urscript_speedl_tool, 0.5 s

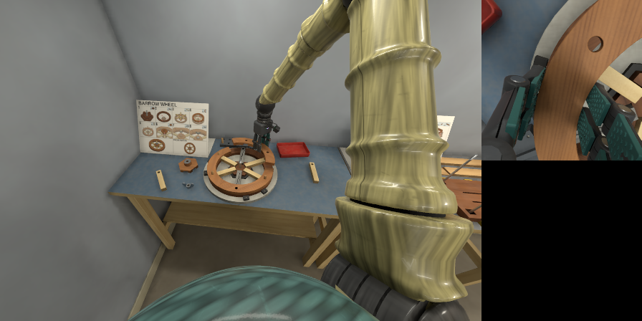R 108 550 711, 0 100 1, -77 0 -64, 46. Base. Head -24 43. Camera 646, 0 68 73, 100 0 0

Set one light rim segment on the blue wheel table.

speedl(in_tool([0.254, -0.001, -0.013, -0.01, 0.00, 1.13]), a=5)
rq_move(171)
set_base([0.000, 0.000, 0.000])
set_head([0.00, 0.00])
